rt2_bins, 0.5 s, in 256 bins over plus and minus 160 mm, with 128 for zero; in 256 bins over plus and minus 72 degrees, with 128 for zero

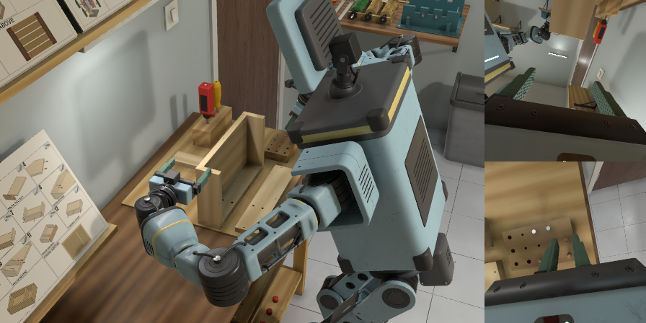R 360 -431 79, 43 -1 -90, -1 -100 1, 24. L 449 185 280, -3 -100 -1, 100 -3 0, 99. Base. Camera -193 1407 1281, 30 -76 -58, -93 -37 0

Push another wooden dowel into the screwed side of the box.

0 128 128 113 128 128 128 199 128 128 128 128 128 128 24 128 128 128
